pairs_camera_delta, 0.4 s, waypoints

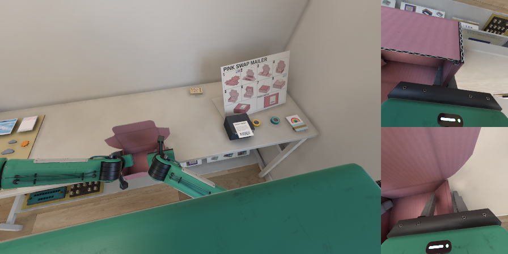R -139 115 785, -15 -15 98, 98 -18 12, 44. L -313 147 780, -13 -1 99, -98 17 -13, 7. Base. Head -12 55. Camera 1547, 0 -57 -82

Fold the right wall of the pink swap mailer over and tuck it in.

R: position x=+1 y=+0 z=+1 rotation rx=+0.0 ry=+0.2 rz=-0.1 grip=-40 | L: position x=-1 y=+3 z=+4 rotation rx=+1.1 ry=-0.1 rz=+0.6 grip=-7 | base forward=+0 left=+0 turn_left=+0.0
